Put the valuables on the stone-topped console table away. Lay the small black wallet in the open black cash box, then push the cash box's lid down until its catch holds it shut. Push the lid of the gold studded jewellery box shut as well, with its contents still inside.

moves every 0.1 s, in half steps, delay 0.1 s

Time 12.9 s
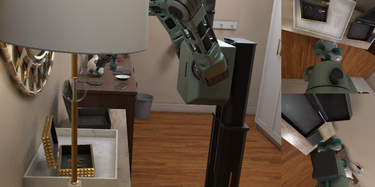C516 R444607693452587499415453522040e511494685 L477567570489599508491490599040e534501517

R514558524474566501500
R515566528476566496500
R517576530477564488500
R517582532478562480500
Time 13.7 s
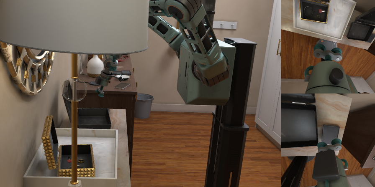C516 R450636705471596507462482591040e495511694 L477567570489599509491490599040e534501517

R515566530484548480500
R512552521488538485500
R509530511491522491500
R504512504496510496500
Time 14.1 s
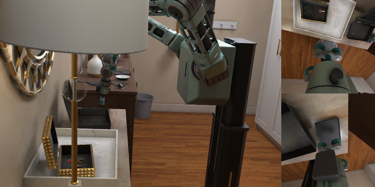C516 R453649710486599503492495600040e489523704 L477567570489599508491491599040e534501517

hold
hold
R500502500
R496514500499500494500
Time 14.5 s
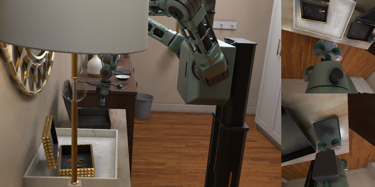C516 R453650711487599503494496600040e488524705 L477567570489599509491490599040e534501517

R490526501497500488500
R484540502496502483500
R484548502496502481500
R490546501497502488500
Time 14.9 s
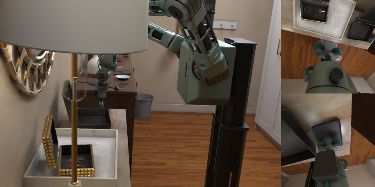C516 R451656711496600501494499600040e486530706 L477567570489599508491491599040e534501517

R496534500
R500518500500500500500
hold
hold
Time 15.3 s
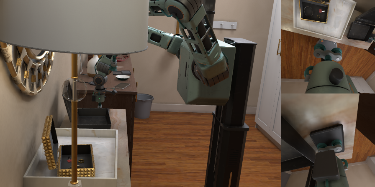C516 R450662711500600500495500600040e483538706 L477567570489599508491491599040e534501517

R500502500500500500460
hold
hold
hold
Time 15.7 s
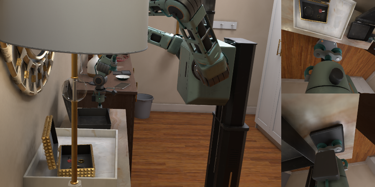C516 R450662711500600500495500600040e483538706 L477567570489599508491491599040e534501517

hold
hold
hold
hold
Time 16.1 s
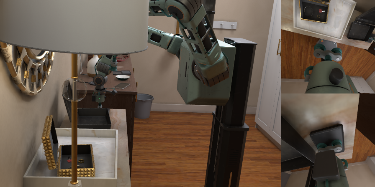C516 R450662711500600500495500600000e483538706 L477567570489599508491491599040e534501517

hold
hold
hold
hold
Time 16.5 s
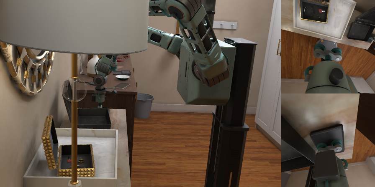C516 R450662711500600500495500600000e483538706 L477567570489599508491490599040e534501517

R500484502
R500464502
R499438506500498500500
R502422504500496500500
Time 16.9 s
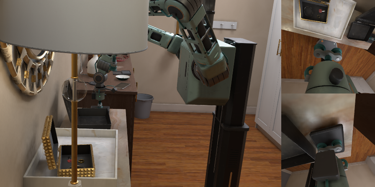C516 R450657711500600500495500600000e484535706 L477567570489599508491491599040e534501517

R500422484500494500500
R495438455500494498500
R490466423500494498500
R486492400500494498500
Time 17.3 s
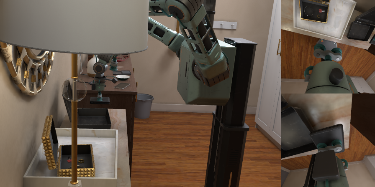C516 R450643706500600500491500600000e489522703 L478567570489599508491491599040e534501517

R488506388500494500500
R487506390500494500500
R487504398
R490504406498496500500
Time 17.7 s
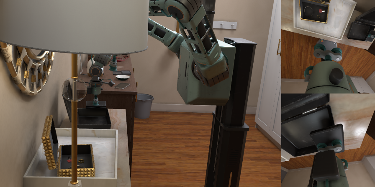C516 R447644683500600501487499599000e488523690 L477567570489599508491491599040e534501517

R492502427498496500500
R493502447
R497500472
hold
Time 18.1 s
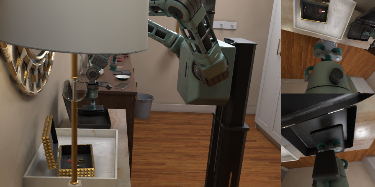C516 R445644669500600500485500599000e487525681 L477567570489599508491491599040e534501517

hold
R500500502
hold
hold
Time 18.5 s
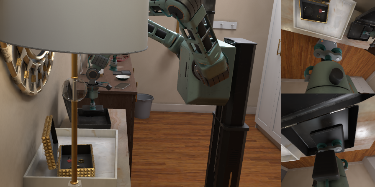C516 R445644668500600500485500599000e487525680 L477567570489599508491491599040e534501517

R504518502
R508536505
R508554503
R502558502
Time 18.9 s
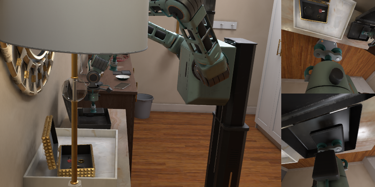C516 R446651669501600500485500599000e485530680 L477567570489599508491490599040e534501517

R500552500
R500540500
R500528500
R502522502500500502530
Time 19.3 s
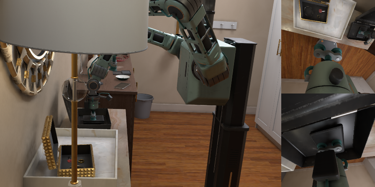C516 R446659669501600500485500599000e482536679 L477567570489599509491490599040e534501517

hold
R500504500
R500504500
hold
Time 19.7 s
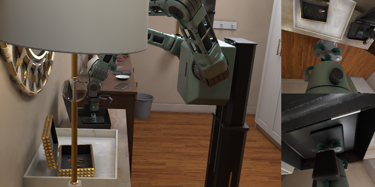C516 R446661669500600500485500599040e482539679 L478567570489599508491491599040e534501517

hold
hold
hold
R500484500 L498502498498504502500
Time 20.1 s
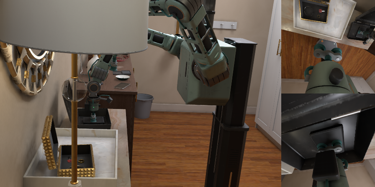C516 R446661669500600500485500599040e482539679 L477567570489599508491491599040e534501517

R498462498 L494504495498510502500
R489436489499500508500 L491508491496518504500
R478418480498500516500 L489510487495524506500
R463410468496498524500 L488512485493528507500
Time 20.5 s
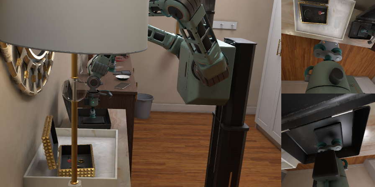C516 R445652667496600499485500599040e484532679 L476569569488599507500493600040e534501517

R454406461495498530500 L486514484493532507500
R448406456494500534500 L484516484491534507500
R448406456494500536500 L484516484493534509500
R448406454494500536500 L484514482493532509500
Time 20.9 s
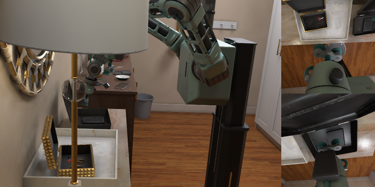C516 R435632659474597496484500599040e491519677 L473572566484599505524499597040e534502517

R448406456494500536500 L484514482493532507500
R450410457494500534500 L484514482491534507500
R452416461495500532500e525470491 L484516484491534507500
R461432468495500526500 L485514486493528507500
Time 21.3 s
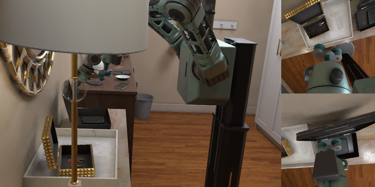C516 R424613650452587492484500599040e498509673 L469575562480598504546506588040e534503516

R472450477496500520500 L489512489495524506500
R485474488 L493506493495518506500
L494504495498512504500
L496502498
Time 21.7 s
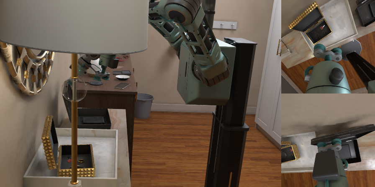C516 R419604646442581491484500599040e501506672 L467577560477597504560511579040e534504515

hold
hold
hold
R482504496 L498502496496506500500
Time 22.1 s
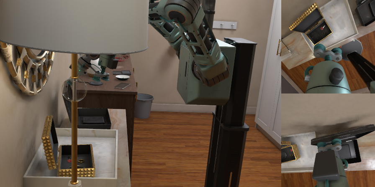C516 R419604646442581490484500599040e501506672 L467577560477597504560511579040e533504515

R463508492 L493506493494512501500
R443516488 L487512491490518501500
R435522487 L481516486488524501500
R447530490500502502500 L480518484486530503500
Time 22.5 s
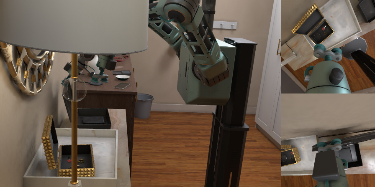C516 R411607644442581490484500599040e497511671 L465579558476597501568516572040e533504516

R464534494 L478518482484534502500
R484534496500500502500 L480518482484534502500
R496528498 L480520482484534502500
R514512501 L478520482482536502500
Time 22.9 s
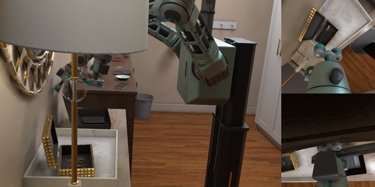C516 R404614643442581491484500599040e492520669 L460583554475597496582524552040e530504518

R532496505500500500500 L478520480482536502500e485508507
R551486509500500498500 L478518480484534502500
R563482511500500496500 L480518480484534502500
R571486509 L480518482483534504500
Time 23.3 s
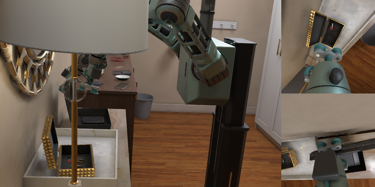C516 R412613644442581491484500599040e494517670 L455587550472596490592529526040e527505520

R571494511500500496500 L478520482483534504500
R575502512500500496500 L478520482484534502500
R579512512501500494500 L478520480482534502500
R587526513501500494500 L478520482482534502500
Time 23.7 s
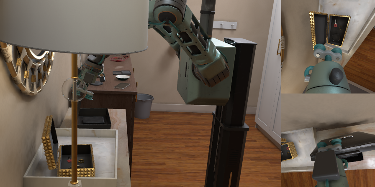C516 R427612646444582491484500599040e500508671 L451591546468594486595532498040e524506521

R593538516501500494500 L478518482484534502500
R589552515501500494500 L478518482484536502500
R581566513503500494500 L478520480483536504500
R567578511 L478520482483534504500
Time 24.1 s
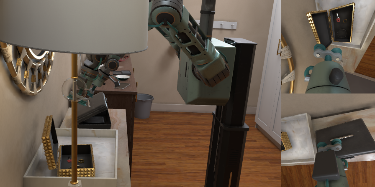C516 R446621650447585491484500599040e503505670 L446595542463591483590532470040e522507522

R553584508500500496500 L478520480484534502500
R540578506e461556490 L476520481482534502500
R526566505e457556512 L478520482482534502500
R514552503e464548514 L478520482484534502500
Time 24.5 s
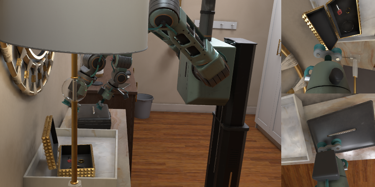C516 R456639651449586492484500599040e494517668 L441600537456588482577527443040e519510522

R508540503e478538502 L478518480484534502500
R504528500e486528497 L478520480484534502500
R502522500 L478520480484536502500
R502516500 L478520482484536502500
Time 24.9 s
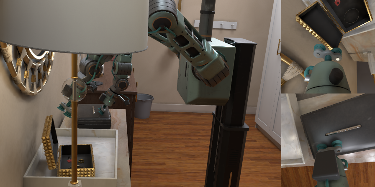C516 R457645651449586492484500599040e491522668 L436604533452586483563520425040e518512521

L478520482483534504500
L476520481484534502500
L476520481484534502500
L478518484484534502500
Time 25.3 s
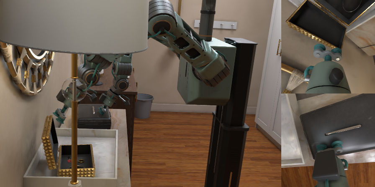C516 R457645651449586492484500599040e490523668 L432608529446583485541511409040e516515520

L480518484484530502500
L481514486488524503500
L485510490492518501500
L492506495496510502500
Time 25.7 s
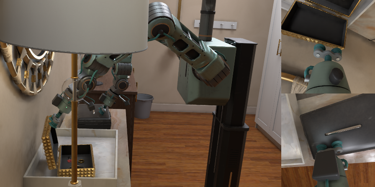C516 R457645651449586492484500599040e490523669 L428611526442581488522501403040e515518519

hold
L498500500500500500500
hold
hold
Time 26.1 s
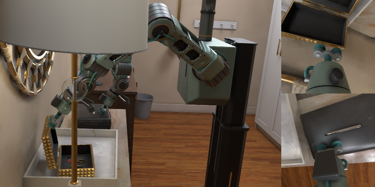C516 R457645651449586492484500599040e490523669 L428611525442581489519500402040e515518519

hold
hold
L498502502
hold
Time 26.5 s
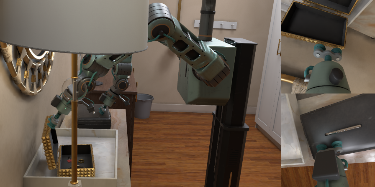C516 R457645651449586492484500599040e490523669 L428611525442581489520500402040e515518519

hold
hold
R502496500 L480502498
R506478501 L460504494500502500500
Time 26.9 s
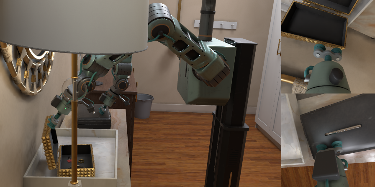C516 R457645651449586492484500599040e490523669 L427612526442581489520500402040e514518519

R506454503 L443508490
R508432503 L441514488500502500500
R510414503 L451522489
R512406503 L469530493
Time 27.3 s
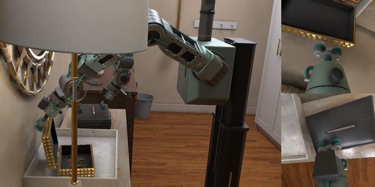C516 R459632652449586492484500599040e498510671 L415615523442581489518500402040e507525523

R510412503 L484534496
R508426503 L496528502e490524495
R504448502 L516512504
R504466500 L538498506500500498500
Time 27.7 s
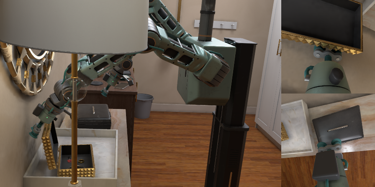C516 R461617653449586492484500599040e507500674 L413620523442581489518500402040e504530523

R502482500 L557488510
L573492514500500496500
L587502515500500496500
L595516516501500494500
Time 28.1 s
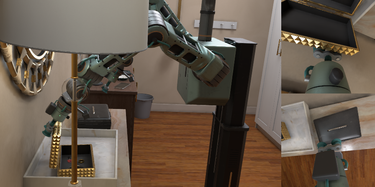C516 R461614653449586492484500599040e510496676 L426618525443582490518500402040e510524519

L597536516501500494500
L591554516501500494500
L575570514503500494500
L559576512e492540479
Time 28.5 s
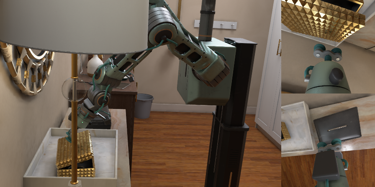C516 R461614653449586492484500599040e510496676 L445627529446584490518500402040e516521514

L539570508
L522558504
L510542501
L506526503
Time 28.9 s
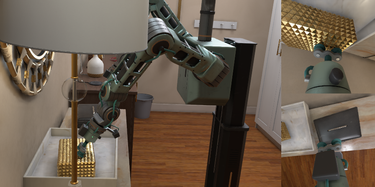C516 R461614652449586492484500599040e510496676 L452641530447585491518500402040e514529511

L504514500
hold
hold
hold
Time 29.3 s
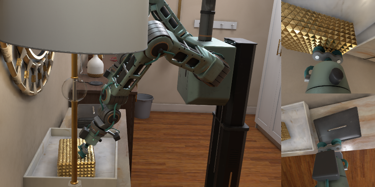C516 R461614653449586492484500599040e510496676 L453643530447584491518500402040e513531511

hold
L504488500
L508470503
L515446506
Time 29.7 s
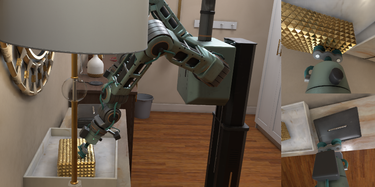C516 R461614653449586492484500599040e510496676 L453641530448585491518501402040e513531511

L525426509
L537412512500500498500
L545410513500500496500
L543416513e561438498
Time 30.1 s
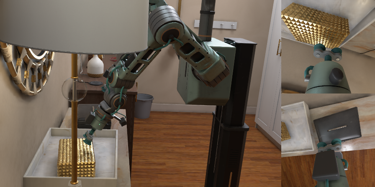C516 R461614653449586492484500599040e510496676 L459626532448585491518501402040e521520511

L537428512498500496500e554450500
L527448509e540464502
L517464506e528474505
L508482503e514486503
